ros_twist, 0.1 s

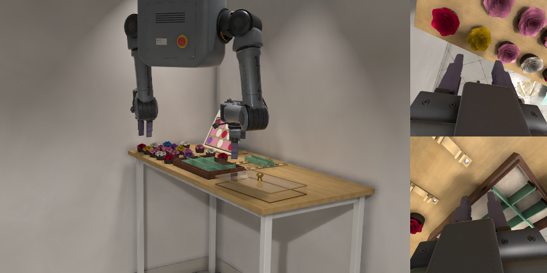R 275 -91 847, 0 0 -100, -89 -45 0, 30. L 322 444 887, 0 0 -100, -20 -98 0, 50. Base. Camera -1684 -1130 1299, 84 51 -16, 52 -85 1

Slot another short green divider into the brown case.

right_twist: {linear: {x: 0.113, y: -0.017, z: 0.000}, angular: {x: 0.00, y: 0.02, z: -0.71}}
right_gripper: {position: 0.030}
left_twist: {linear: {x: 0.000, y: 0.000, z: 0.000}, angular: {x: 0.00, y: 0.00, z: 0.00}}
left_gripper: {position: 0.050}
cmd_vel: {linear: {x: 0.000, y: 0.000}, angular: {z: 0.00}}
